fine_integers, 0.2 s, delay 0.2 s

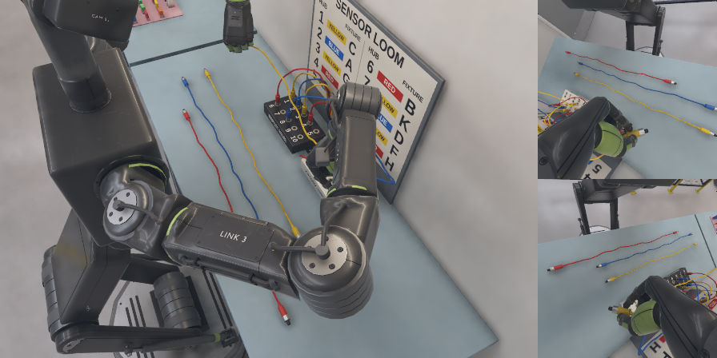R 409 -226 225, 28 -38 -88, -44 76 -47, 2, tips 18 35 124, 16 60 125, 7 44 65, -10 42 58, -22 41 52. L 403 306 229, 27 41 -87, 46 74 49, 0, tips 16 -35 124, 16 -56 126, 7 -44 65, -10 -43 58, -22 -41 52. Base. Camera 76 -614 896, 26 55 -79, 91 -42 0
40879,-22595,22507,-7688,27846,-6800,213,1778,3492,12409,1578,5994,12476,667,4418,6486,-997,4207,5764,-2190,4147,5234,40333,30559,22904,7945,27876,7216,48,1643,-3465,12405,1601,-5596,12562,691,-4429,6475,-973,-4266,5752,-2187,-4143,5226,0,0,0

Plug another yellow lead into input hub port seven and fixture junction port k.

49846,-23645,25096,-4115,26907,-6139,0,1984,4664,11987,1782,4923,12126,667,4534,6271,-997,4307,5664,-2103,4150,5175,49563,28662,25252,4516,27024,6695,23,1777,-4798,11998,1846,-4152,12070,691,-4528,6264,-1073,-4266,5652,-2142,-4133,5186,-1,3,-2
